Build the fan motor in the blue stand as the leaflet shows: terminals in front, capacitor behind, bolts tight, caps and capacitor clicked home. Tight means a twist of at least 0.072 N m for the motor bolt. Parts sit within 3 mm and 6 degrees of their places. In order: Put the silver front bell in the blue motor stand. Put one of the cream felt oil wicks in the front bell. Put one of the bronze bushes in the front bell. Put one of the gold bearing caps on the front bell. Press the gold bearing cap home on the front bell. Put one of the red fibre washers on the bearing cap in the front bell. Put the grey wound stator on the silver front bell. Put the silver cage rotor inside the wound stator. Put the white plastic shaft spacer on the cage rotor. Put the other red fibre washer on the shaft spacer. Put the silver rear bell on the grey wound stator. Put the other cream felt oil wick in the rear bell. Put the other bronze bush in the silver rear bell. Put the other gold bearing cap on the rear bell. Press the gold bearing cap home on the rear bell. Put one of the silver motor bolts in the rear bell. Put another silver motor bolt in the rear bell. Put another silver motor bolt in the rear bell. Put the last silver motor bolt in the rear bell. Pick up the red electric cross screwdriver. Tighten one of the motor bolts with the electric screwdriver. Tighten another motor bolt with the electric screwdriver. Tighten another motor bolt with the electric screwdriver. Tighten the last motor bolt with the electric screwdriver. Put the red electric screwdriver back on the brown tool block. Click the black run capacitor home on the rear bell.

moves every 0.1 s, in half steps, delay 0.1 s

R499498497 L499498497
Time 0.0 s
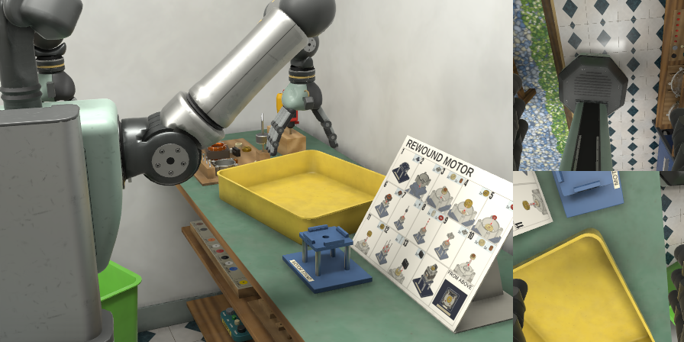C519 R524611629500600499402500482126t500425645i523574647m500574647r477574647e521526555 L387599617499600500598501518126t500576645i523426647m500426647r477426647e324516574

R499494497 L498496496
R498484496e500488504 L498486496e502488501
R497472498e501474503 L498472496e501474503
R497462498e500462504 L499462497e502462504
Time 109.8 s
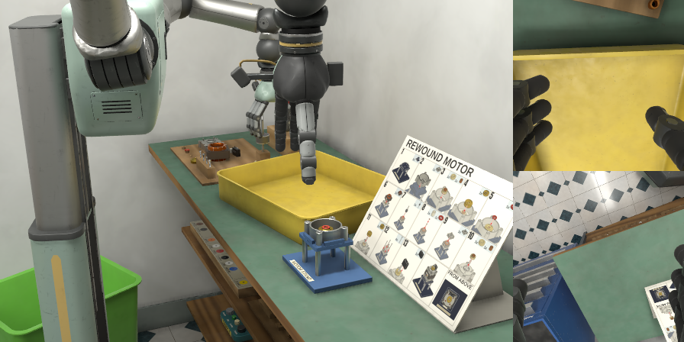C519 R514571482499600500494500600126t500425645i523574647m500574647r477574647e440486493 L507631745500600498591501541085t500553645i523449647m500449647r477449647e437542762

L457514616503514499500
L452520613503514499500
L444526606503512499500e460516502
Re504498498 L436530604503512499500e463508499
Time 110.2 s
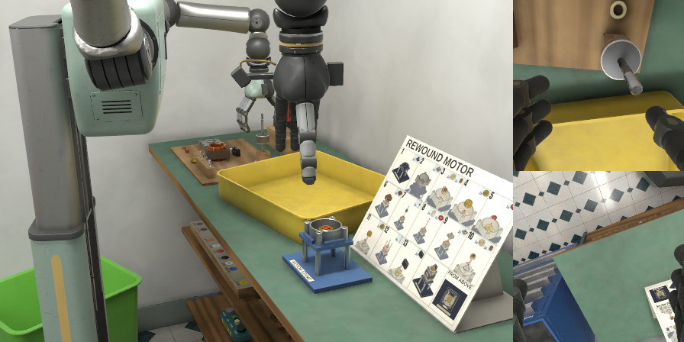C519 R514571482499600500494500600126t500425645i523574647m500574647r477574647e440486493 L499635767500600499595500532085t500553645i523449647m500449647r477449647e429547762

L433534595503512499500
L424542590503512499500
L420546581503510499500
L413550572503508499500
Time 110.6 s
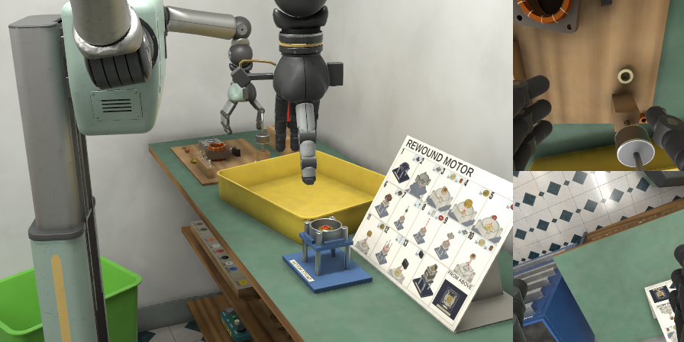C519 R514571482499600500494500600126t500425645i523574647m500574647r477574647e440486493 L482644791500600499597500523085t500553645i523449647m500449647r477449647e419550762

L421546560503508499500
L428542551503506499500
L443532541502504501500
L460522528500504500500
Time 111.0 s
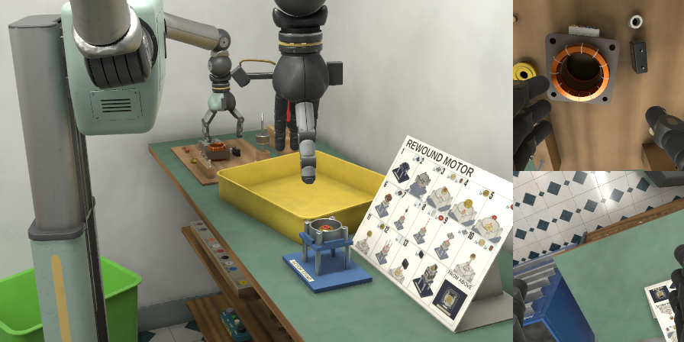C519 R513570482499600500494500600126t500425645i523574647m500574647r477574647e440486493 L466654803500600500598500518085t500553645i523449647m500449647r477449647e415550761

L480510514
hold
hold
L498498496
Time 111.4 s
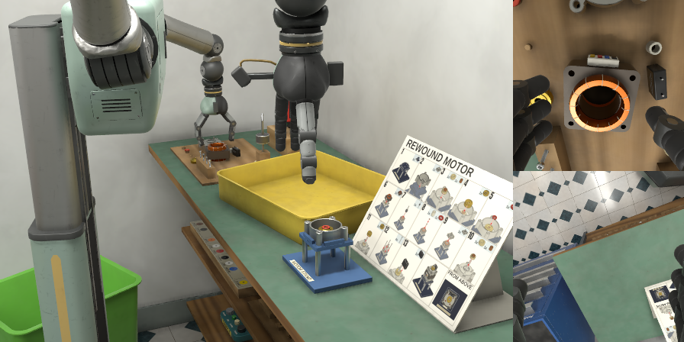C519 R514571482499600500494500600126t500425645i523574647m500574647r477574647e440486493 L462656806500600499599500517085t500553645i523449647m500449647r477449647e415550761

hold
hold
L499498495
hold
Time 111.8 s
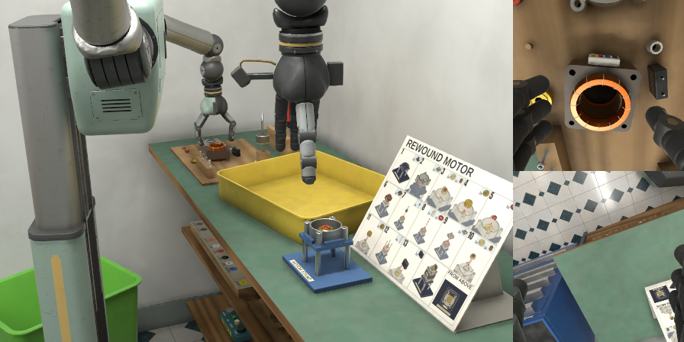C519 R514571482499600500494500600126t500425645i523574647m500574647r477574647e440486493 L462656806500600500599500517085t500553645i523449647m500449647r477449647e415550761

hold
hold
L501512498
L504528498
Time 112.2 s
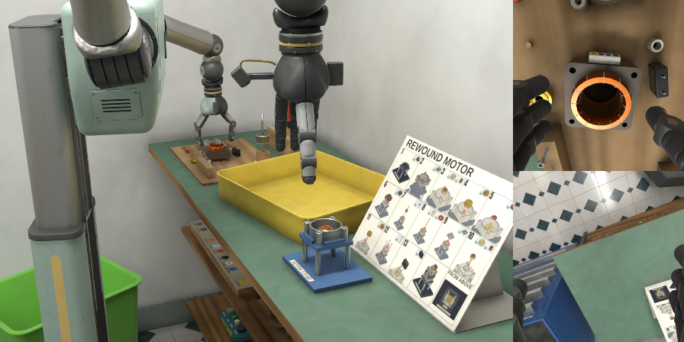C519 R514571482499600500494500600126t500425645i523574647m500574647r477574647e440486493 L462658806500600500599500517085t500553645i523449647m500449647r477449647e415550761

L504534498
L502534497
L499528497
L498520499
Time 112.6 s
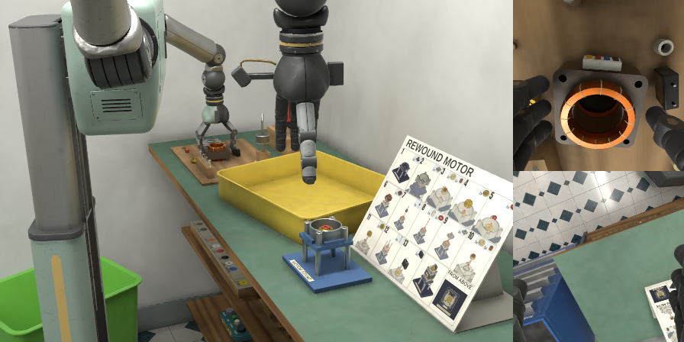C519 R514571482499600500494500600126t500425645i523574647m500574647r477574647e440486493 L463665805500600499599500517085t500553645i523449647m500449647r477449647e420550762

L497508498503502499500
hold
L498498499500500500500
hold
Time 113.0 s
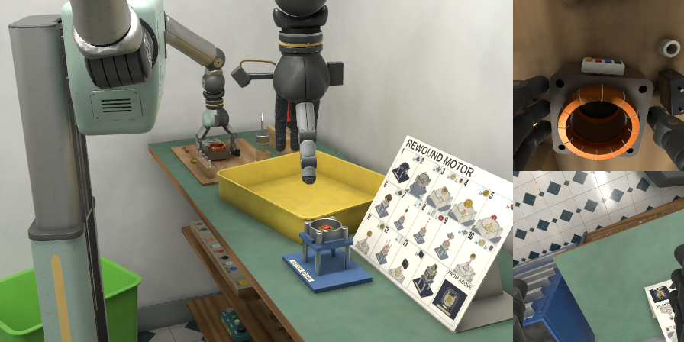C519 R514571482499600500494500600126t500425645i523574647m500574647r477574647e440486493 L463666805500600500599500516085t500553645i523449647m500449647r477449647e420550762

hold
hold
hold
hold
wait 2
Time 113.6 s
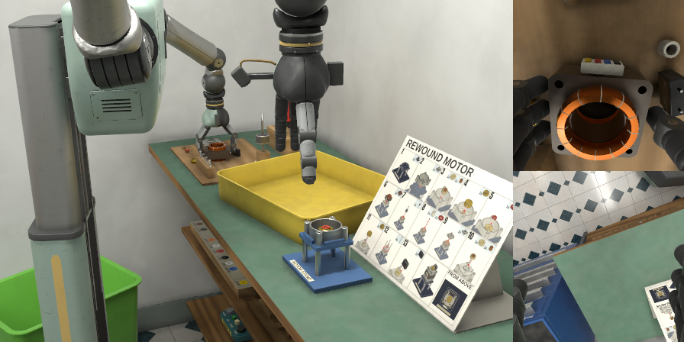C519 R514571482499600500494500600126t500425645i523574647m500574647r477574647e440486493 L463667805500600500599500516085t500553645i523449647m500449647r477449647e421550762

Lt500498500i500501500m500502500r500501500
Lt500495500i500505500m500505500r500505500
hold
Li500505500m500505500
Li500505500m500505500r500505500
Lt500498500i500505500m500501500
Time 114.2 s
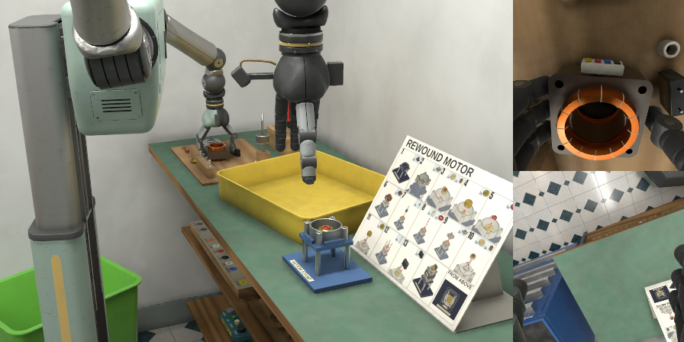C519 R514571482499600500494500600126t500425645i523574647m500574647r477574647e440486493 L463667805500600500599500516078t500549645i523453647m500453647r477453647e421550762

L500498500t500497500i500499500m500499500r500500499
Lt500501500i500501500m500501500r500500499
Lt500486499i500508500m500509500r500508500
Lt500472495i500517498m500517498r500517499
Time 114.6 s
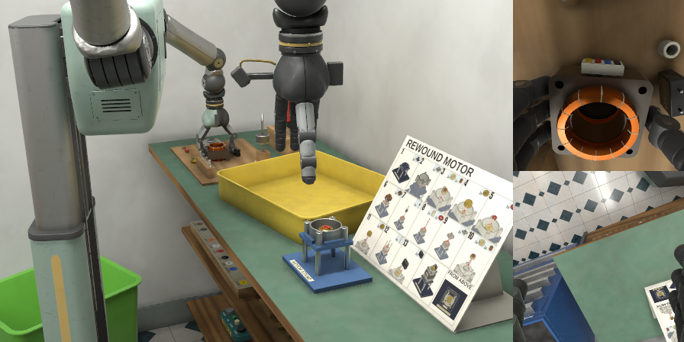C519 R514571482499600500494500600126t500425645i523574647m500574647r477574647e440486493 L463667805500600500599500516075t500547645i523454647m500454647r477454646e421550762

L498494499t500461490i500522497m500522497r500522498
L499476497t500463491
L501454494t500461490i500524497m500524497r500523497
L508436479501496498500
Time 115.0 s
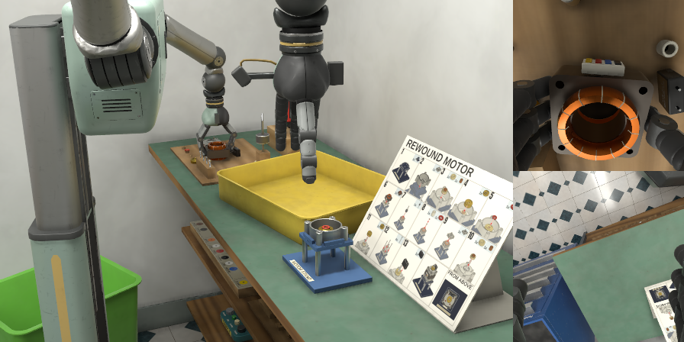C519 R514570483499600500494500600126t500425645i523574647m500574647r477574647e440486493 L463663805500600500599500516071t500545645i523456647m500456646r477456646e418550762

L513418459500490500500
L523420433500486500500
L534430411500482500500
L543444395500480500500e483488497
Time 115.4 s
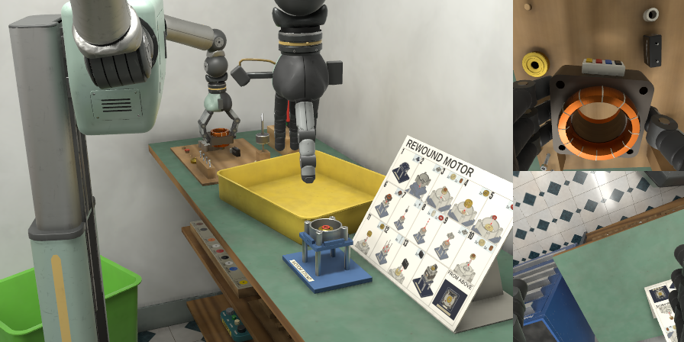C519 R513570482499600500494500600126t500425645i523574647m500574647r477574647e440486493 L468649792500600500597500526071t500545645i523456647m500456647r477456646e408550760

Re500498500 L548452387498478499500e502476501
Re499500502 L546464383498474499500e516474505
L548470380498472499500
L548472380498472499500
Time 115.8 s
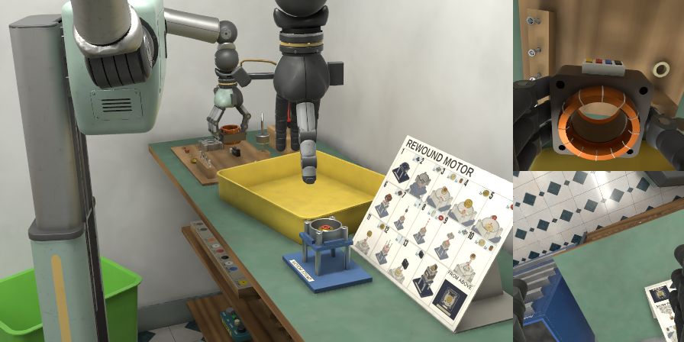C519 R514571482499600500494500600126t500425645i523574647m500574647r477574647e440486493 L479642768500600501590499544071t500545645i523456647m500456647r477456646e410546760

L549472381498470499500
L548474380499468502500
L548476380499468502500
L549476378498466499500
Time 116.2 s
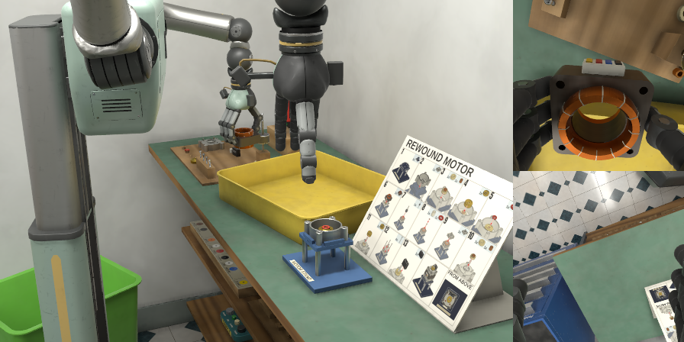C519 R514570482499600500494500600126t500425645i523574647m500574647r477574647e440486493 L488638745500600501579499561071t500545645i523456647m500456647r477456646e418546762

L548474380498466499500
L548474380498464499500e610496495
L549474378500464500500e622490486
Re504502500 L547476381500464500500e628478471
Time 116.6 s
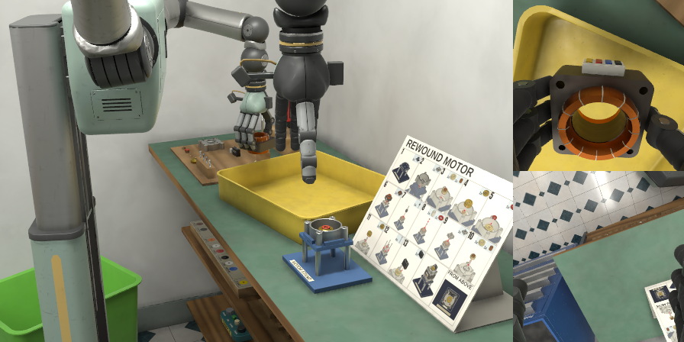C519 R514570482499600500494500600126t500425645i523574647m500574647r477574647e440485493 L500634716501600501558499581071t500545645i523456647m500456647r477456646e446545760

Re506502501 L547476381498464499500e631460459
L545476376498464499500e634440442
L542480376498464499500e631434424
L540484380500464500500e622444411
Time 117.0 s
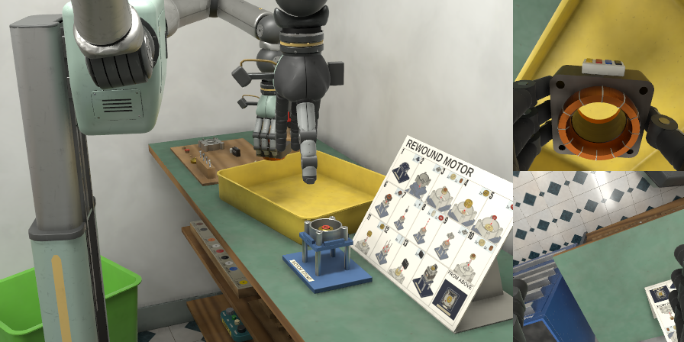C519 R514571482499600500494500600126t500425645i523574647m500574647r477574647e440486493 L510631690501600501535499594071t500545645i523456647m500456647r477456646e475534748

L540484380500464500500e612468404
L538486376498466499500e600486401
L535492374498468499500e590486395
L533494378498468499500e577478385
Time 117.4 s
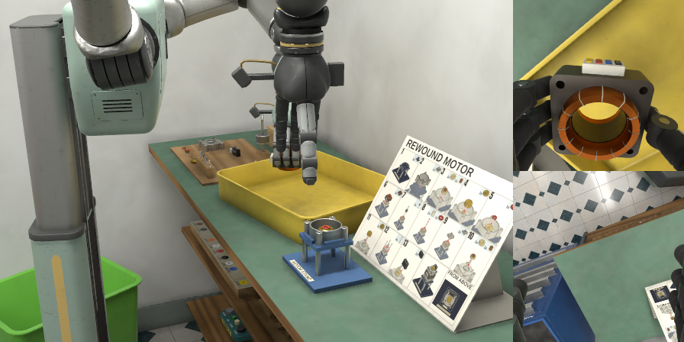C519 R514571482499600500494500600126t500425645i523574647m500574647r477574647e440486493 L519630664500600502510498599071t500545645i523456647m500456647r477456646e498529726

L534496376498468499500e567488382
L531496377498470499500e556504385
L529500376498472499500e548516387
L529502376498474499500e539520382
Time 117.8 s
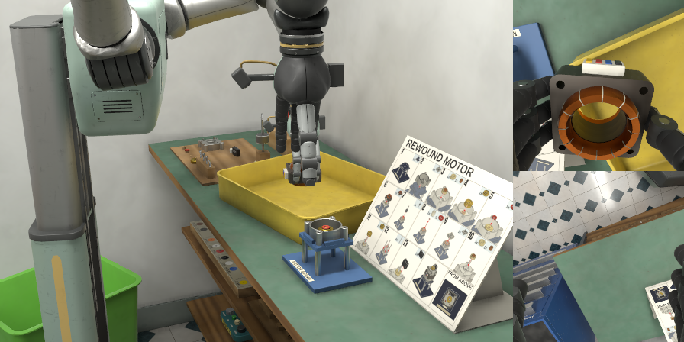C519 R514571482499600500494500600126t500425645i523574647m500574647r477574647e440486493 L526631636500600502487498599071t500545645i523456647m500456647r477456646e511529700

L524506380498478499500e529522385
L522506383498480499500e519518386
L520506391498482499500e508506384
L515502411498486499500e499494402
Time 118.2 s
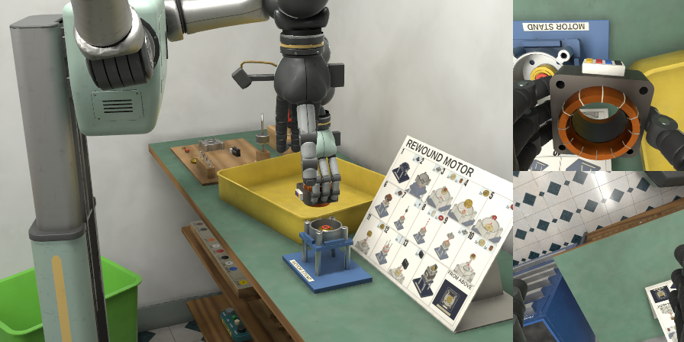C519 R514571482499600500494500600126t500425645i523574647m500574647r477574647e440486493 L532634610500600501471499596071t500545645i523456647m500456647r477456646e515533675

L511500437498490499500e496498428
L508498463e496504451
L503494483498498499500e497504473
L499492495e498500487
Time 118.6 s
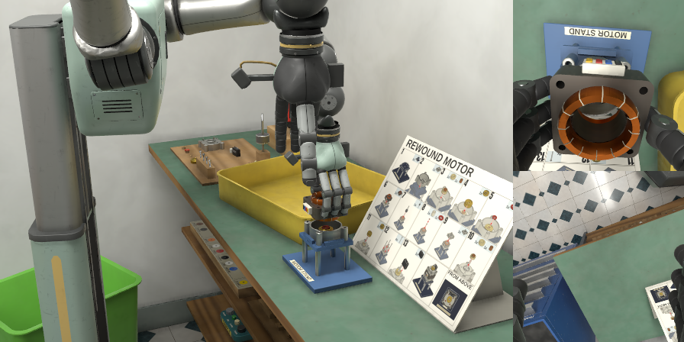C519 R514571482499600500494500600126t500425645i523574647m500574647r477574647e439486493 L534636600500600501467499594071t500545645i523456647m500456647r477456646e514533664

Le498500492
L499492502
hold
L496494502
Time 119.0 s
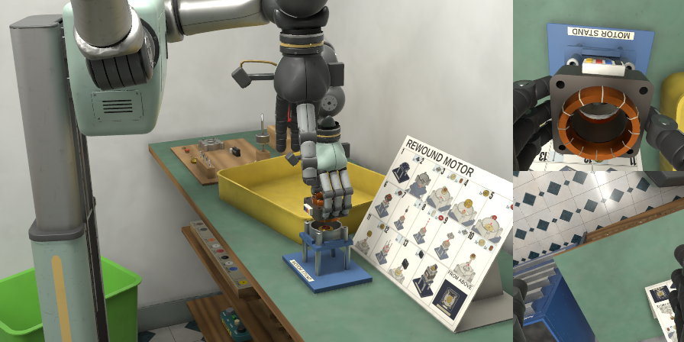C519 R514571482499600500494500600126t500425645i523574647m500574647r477574647e439486493 L535636599500600501467499594071t500545645i523456647m500456647r477456646e514533664

L496502502
L499510502
L499518502
L497520501
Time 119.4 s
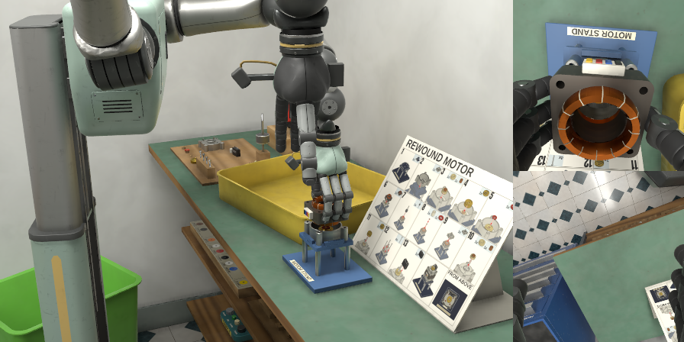C519 R514571482499600500494500600126t500425645i523574647m500574647r477574647e439486493 L535639599500600501467499594071t500545645i523456647m500456647r477456646e514536663

L496514500
L497506501
L498500503
hold
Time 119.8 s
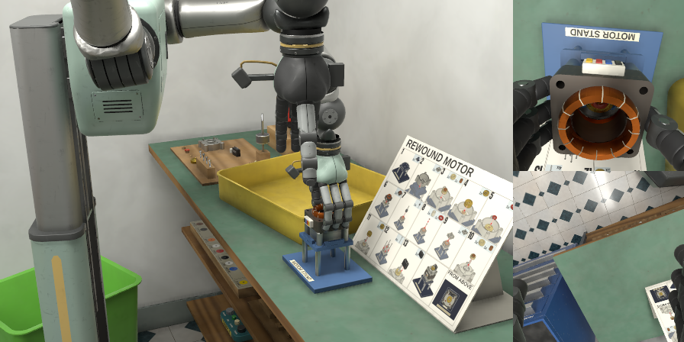C519 R514571482499600500494500600126t500425645i523574647m500574647r477574647e439486493 L535643599500600501467499594071t500545645i523456647m500456647r477456646e515538662

L496492502
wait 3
L498492503
L497492505
hold
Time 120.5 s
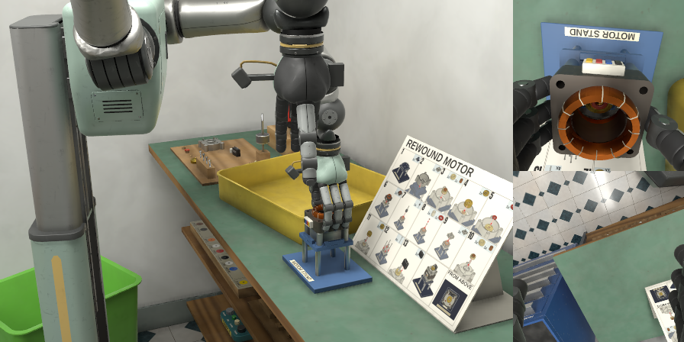C519 R514571482499600500494500600126t500425645i523574647m500574647r477574647e440486493 L535643599500600501467499594071t500545645i523456647m500456647r477456646e515538663

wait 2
L496494502
L496496502
L496498502500498500500
L496502502
hold
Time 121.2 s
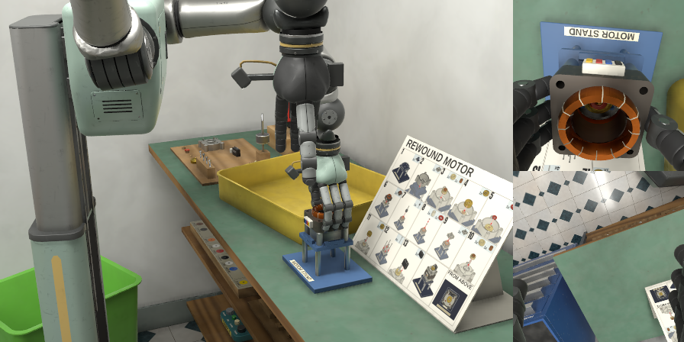C519 R514571482499600500494500600126t500425645i523574647m500574647r477574647e440486493 L535643600500600501466499594071t500545645i523456647m500456647r477456646e515538663

hold
L498508503t500467495i500516500m500521498r500519498
Lt500483501i500502501m500508502r500497502
L496506502t500505505i500473501m500494503r500473501
Lt500524502i500455492m500476501r500455492
